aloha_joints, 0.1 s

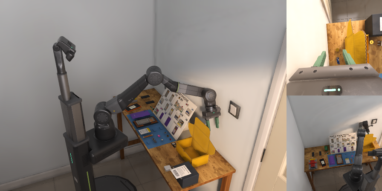R joints 38 59 45 -19 68 -105, 547 -549 219, -7 -33 -94, -95 30 -4, 56. Torso joints 502. Base. Camera -641 -1240 1195, 57 66 -49, 75 -66 -1
[0.669, 1.032, 0.780, -0.326, 1.188, -1.829, 0.51, 0.502, 0.000, 0.000, 0.000]

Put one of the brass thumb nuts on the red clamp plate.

[0.670, 1.108, 0.777, -0.322, 1.154, -1.807, 0.51, 0.502, 0.000, 0.000, 0.000]
